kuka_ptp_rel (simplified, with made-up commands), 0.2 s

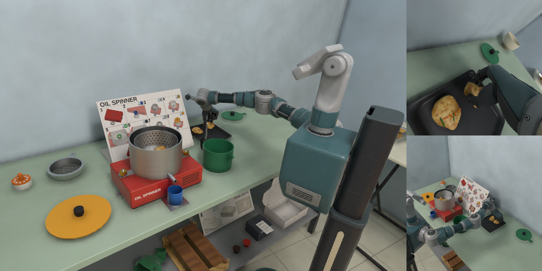R joints 90 30 -101 45 61 -88 100, 709 -362 820, -1 0 -100, 14 -99 0, 23, tips 15 29 124, 23 66 125, 7 68 125, -10 40 58, -22 40 53. Torso joints 564. Base. Camera -85 820 1488, 50 -73 -46, -80 -59 6

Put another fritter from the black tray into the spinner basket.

PTP_REL {A1 3.21, A2 1.75, A3 1.18, A4 3.91, A5 -0.37, A6 -2.15, A7 -3.02}
GRIP(9.3)
SET_ring({ring_x 0.1, ring_y 1.7, ring_z 1.7})
SET_little({little_x -0.4, little_y -0.2, little_z 1.2})
